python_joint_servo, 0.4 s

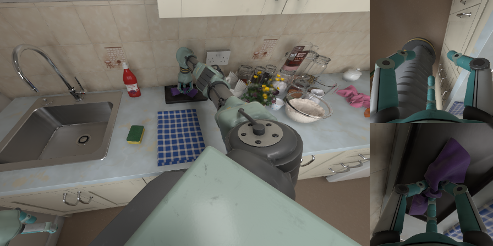R joints 65 47 -41 30 84 -99 -131, 554 -632 941, 8 -8 -99, -72 68 -12, 12, tips 0 -15 146, 11 9 146, -11 8 145. L joints 106 44 -123 125 -114 77 50, 403 209 1000, 0 0 -100, 99 -10 0, 73, tips 0 45 146, 39 -22 146, -39 -22 147. Torso joints 465. Base. Head -50 50. Camera 76 -61 1496, 41 -49 -77, -77 -64 0
right.servo_j([1.135, 0.825, -0.721, 0.516, 1.472, -1.733, -2.281])
right.gripper.move(0.012)
right.move_thumb(0.000, -0.015, 0.146)
right.move_index(0.011, 0.009, 0.146)
right.move_middle(-0.011, 0.008, 0.145)
left.servo_j([1.855, 0.767, -2.145, 2.174, -1.997, 1.353, 0.874])
left.gripper.move(0.073)
left.move_thumb(0.000, 0.045, 0.146)
left.move_index(0.039, -0.022, 0.146)
left.move_middle(-0.039, -0.022, 0.147)
torso.move(0.465)
base.move(0.000, 0.000, 0.000)
head.move(-0.873, 0.874)

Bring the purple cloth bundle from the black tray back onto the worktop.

right.servo_j([1.132, 0.843, -0.711, 0.558, 1.492, -1.766, -2.243])
right.gripper.move(0.000)
right.move_thumb(0.000, -0.010, 0.145)
right.move_index(0.010, 0.006, 0.145)
right.move_middle(-0.010, 0.005, 0.144)
left.gripper.move(0.074)
head.move(-0.871, 0.874)
